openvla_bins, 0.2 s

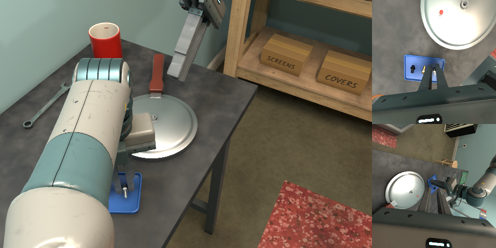R -16 -97 665, -37 93 2, -29 -9 -95, 20. L -121 118 683, -2 67 74, 97 -18 19, 13. Camera 599, 2 -68 -73

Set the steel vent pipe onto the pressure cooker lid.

127 130 128 128 128 128 39 128 120 120 128 127 127 0
